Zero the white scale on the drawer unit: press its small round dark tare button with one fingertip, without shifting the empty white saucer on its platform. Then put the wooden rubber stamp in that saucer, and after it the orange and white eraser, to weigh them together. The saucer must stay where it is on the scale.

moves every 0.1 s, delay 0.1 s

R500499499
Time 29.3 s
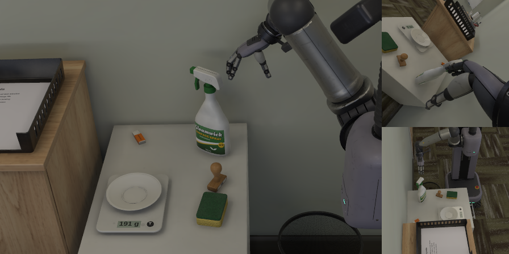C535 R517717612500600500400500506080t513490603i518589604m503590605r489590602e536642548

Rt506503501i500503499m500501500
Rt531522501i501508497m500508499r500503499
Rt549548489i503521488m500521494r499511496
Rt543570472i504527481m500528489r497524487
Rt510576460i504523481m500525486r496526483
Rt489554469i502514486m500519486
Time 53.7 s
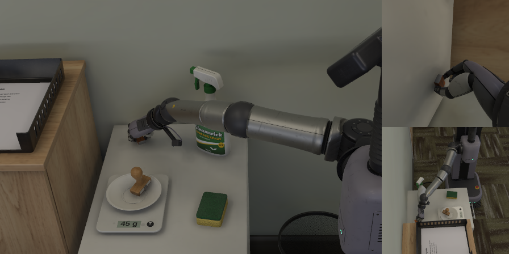C535 R435781633487580559402500478011t513522605i513555606m505536562r492534556e510719564

Rt501508498i501492497m500500498r500500498
Rt501513496i502487495m500500497r500500497
R501497499t501509498i502491498
R501488499t501505499i501496499m500500497r500500498
R501477496501500501500t500505499r500500498
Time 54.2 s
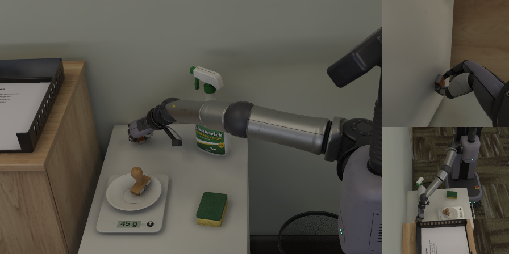C535 R435781633487580559402501478009t513523604i513554605m505537560r492534553e510719564

R502467483502499503500m500500497r500500498
R504464467503498505500r500500498
R504467452503498506500
R505473442503498506500m500501498r500501498
R504476438502498503500t500506498i500493498
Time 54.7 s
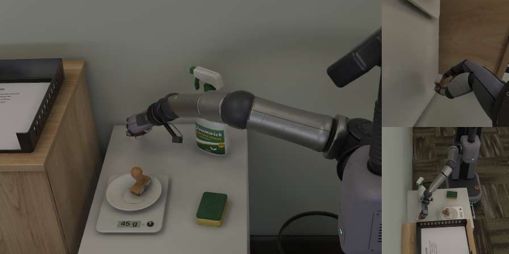C535 R435769623481577560403495476010t513523604i513554605m505537556r492534550e509705555

R502475438500498501500t501508498i501492498m500500498r500501498
R500473439497497498500t501509498i501491498m500500498
R499472439495494496500t500507498i501492498r500501498
R498471440493491494500t500509498i501491497
R499471440492488494500t501510497i502489496
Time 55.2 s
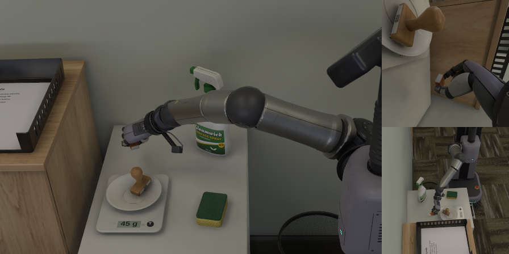C535 R435759598479579558404495471009t513524604i513554605m505537553r492535548e512690536

R501473440491485495500t501512497i502488496
R504476439491482496500e520472490
R507482438491480498500e521473496
R509490439492479500500e519476498
R511505445494479502500
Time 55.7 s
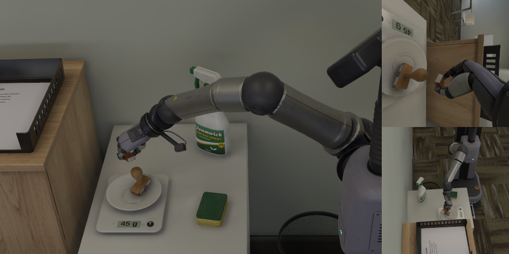C535 R436750572472586542413496451009t513524604i513553605m505537553r492536547e520678530

R512519454496481502500
R510526469498486502500t500510497i501490497
R507526483499492502500t500506499i501495499
R505518493t500504499i501496499
Rm500500501r500500501
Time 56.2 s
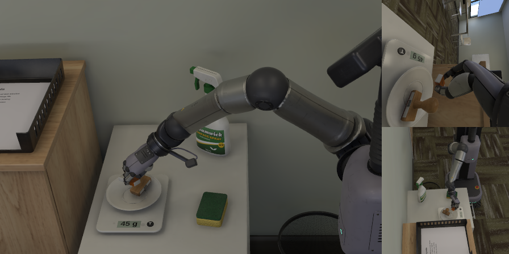C535 R439756558462587531425491434009t513523604i513554605m505537553r492536547e522675530

R501503499500499500500
R501500499
Rt500506499i500494499m500500501r500500501
hold
R500505499
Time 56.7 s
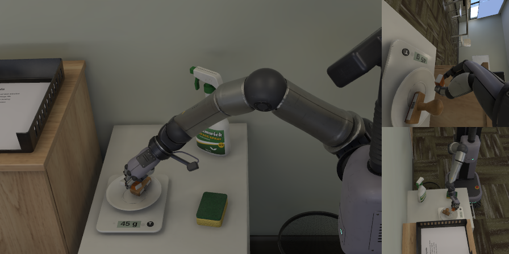C535 R439759557461587531426491433010t513523604i513554605m505537554r492536548e521676531

R500515499
R500525499
R501532500
R501531500
R501525500
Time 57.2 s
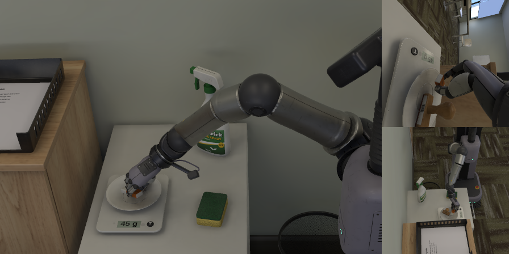C535 R439766557462587530426491433010t513523604i513554605m505537554r492536549e518679531

R500516500
hold
hold
R501500499
hold
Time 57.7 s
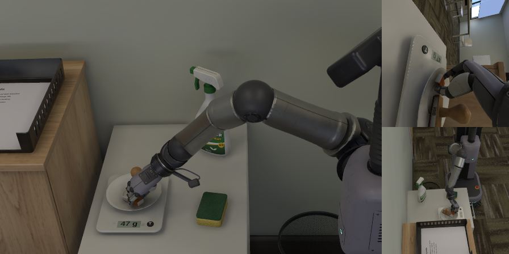C535 R439773557461587530426491433010t513523604i513554605m505537554r492536549e515684532

hold
Rt500504499i501495499
Rt500501500i500498500
Rt500499500i500501500
Rt500498500i500502500
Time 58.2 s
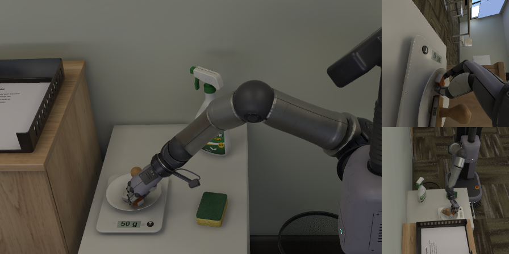C535 R439773557461587530426491433011t513523604i513555606m505537555r492536549e515684532

Rt500497500i500503500
Rt500496500i500504500
Ri500504500m500499503r500499503
Rm500500505r500499504
Rm500500505r500499504
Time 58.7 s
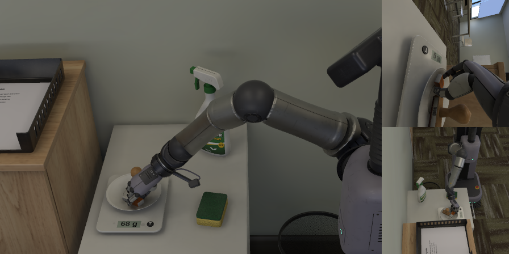C535 R439773557461587531426491433017t512519604i513560606m505537556r492535550e515684532

Rm500500504r500499504
R501497499
R500487499m500500502
R501473500r500500501
R506457501
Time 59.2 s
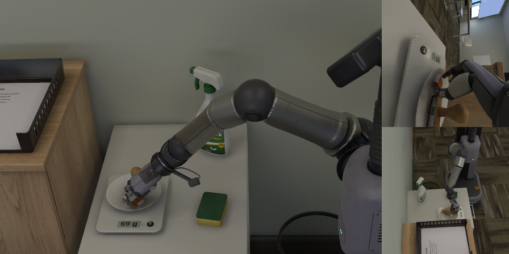C535 R439771557461587530426491433018t512518604i513561606m505537561r492534555e516683532

R513445503m500500501
R525441506
R536444510
R546453513
R551462514
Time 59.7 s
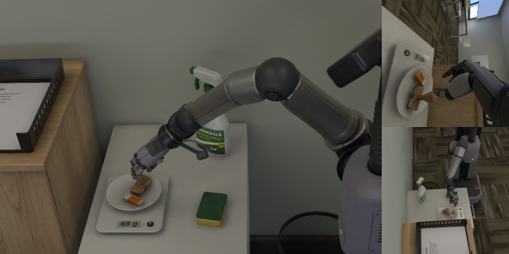C535 R448750559461587531426491433018t512518604i513561606m505537562r492534555e527670530

R546473513
R536481510
R522489505
hold
R504498500
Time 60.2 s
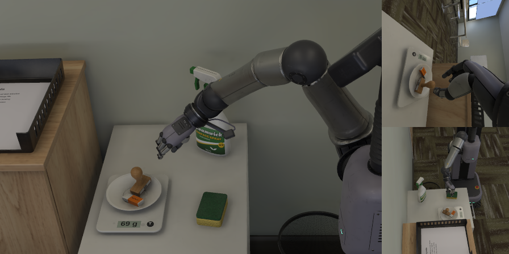C535 R463741564461587531426491433018t512518604i513561606m505537562r492534555e540660529

hold
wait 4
R499500499
hold
hold
hold
